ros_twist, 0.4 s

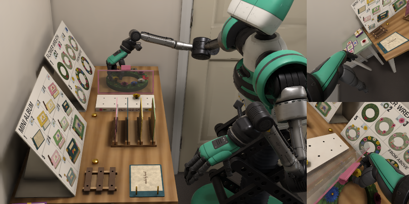R 587 -398 56, -2 9 -100, 97 26 1, 16, tips 15 25 124, 15 66 125, 6 45 63, -10 43 56, -22 41 51. L 360 473 206, 0 0 -100, -100 0 0, 96, tips 15 12 123, 21 -106 124, 4 -106 125, -13 -107 122, -28 -104 102. Base. Camera 630 1263 924, -12 -85 -52, -99 12 3

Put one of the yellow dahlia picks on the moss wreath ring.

right_twist: {linear: {x: 0.001, y: -0.001, z: -0.016}, angular: {x: 0.00, y: 0.00, z: 0.00}}
right_gripper: {position: 0.001}
right_thumb: {thumb_x: 0.000, thumb_y: 0.000, thumb_z: 0.000}
right_index: {index_x: 0.000, index_y: 0.000, index_z: 0.000}
right_middle: {middle_x: 0.000, middle_y: 0.000, middle_z: 0.000}
right_ring: {ring_x: 0.000, ring_y: 0.000, ring_z: 0.000}
right_little: {little_x: 0.000, little_y: 0.000, little_z: 0.000}
left_twist: {linear: {x: 0.000, y: 0.000, z: 0.000}, angular: {x: 0.00, y: 0.00, z: 0.00}}
left_gripper: {position: 0.096}
left_thumb: {thumb_x: 0.000, thumb_y: 0.000, thumb_z: 0.000}
left_index: {index_x: 0.000, index_y: 0.000, index_z: 0.000}
left_middle: {middle_x: 0.000, middle_y: 0.000, middle_z: 0.000}
left_ring: {ring_x: 0.000, ring_y: 0.000, ring_z: 0.000}
left_little: {little_x: 0.000, little_y: 0.000, little_z: 0.000}
cmd_vel: {linear: {x: 0.000, y: 0.000}, angular: {z: 0.000}}
